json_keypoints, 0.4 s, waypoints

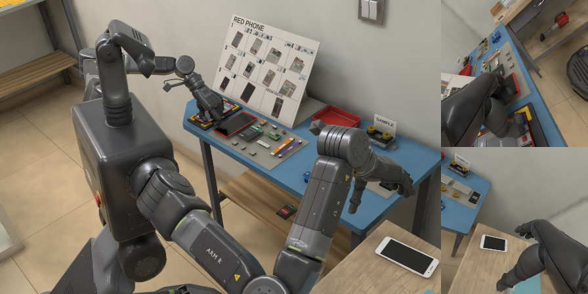R 430 -424 247, 0 0 -100, 100 0 0, 96, tips 15 -12 123, 21 106 124, 4 106 125, -13 107 122, -28 104 102. L 392 349 13, 3 -8 -100, -28 95 -9, 24, tips 17 -20 108, 16 -74 108, 6 -44 74, -10 -40 66, -21 -39 60. Base. Camera -128 -988 993, 30 74 -60, 88 -45 -12
{"right": {"points": [430.1, -424.1, 367.3, 371.8, -424.1, 247.4, 487.8, -424.1, 247.1], "thumb": [14.9, -12.0, 123.1], "index": [21.1, 105.6, 124.2], "middle": [3.9, 106.3, 125.3], "ring": [-12.5, 106.7, 121.6], "little": [-28.2, 104.3, 102.2]}, "left": {"points": [388.2, 358.2, 132.7, 385.4, 369.5, 11.3, 397.9, 327.6, 15.0], "thumb": [16.6, -19.9, 107.9], "index": [16.4, -73.8, 108.2], "middle": [6.4, -43.7, 74.0], "ring": [-9.8, -40.1, 66.0], "little": [-21.1, -39.0, 59.7]}, "base": [0.0, 0.0, 0.000]}

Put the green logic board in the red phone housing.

{"right": {"points": [429.7, -424.5, 367.7, 371.5, -424.3, 247.7, 487.5, -424.3, 247.6]}, "left": {"points": [406.4, 327.9, 153.7, 401.6, 337.1, 32.5, 423.2, 304.4, 35.6], "thumb": [16.1, -22.6, 106.3], "index": [16.9, -67.6, 106.9], "middle": [6.4, -43.9, 73.7], "ring": [-9.9, -40.1, 65.7], "little": [-20.7, -39.0, 59.7]}, "base": [0.4, -0.3, -0.001]}
